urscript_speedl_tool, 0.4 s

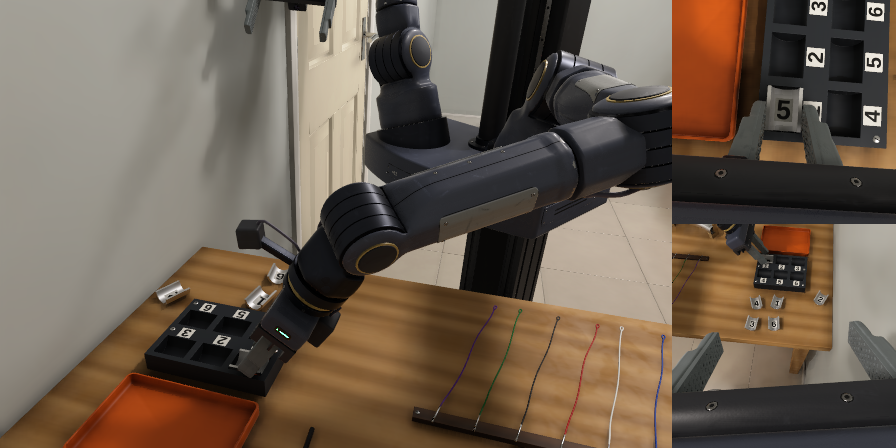R -79 95 860, -14 66 -73, -99 -7 12, 110. L -89 413 459, -52 84 15, 28 0 96, 30. Camera 455, 1 46 89, 100 -1 0

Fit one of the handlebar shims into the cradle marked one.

speedl(in_tool([0.000, 0.000, 0.000, 0.00, 0.00, 0.00]), a=5) # right
rq_move(0) # right
speedl(in_tool([-0.001, 0.000, 0.000, 0.00, 0.00, 0.00]), a=5) # left
rq_move(154) # left
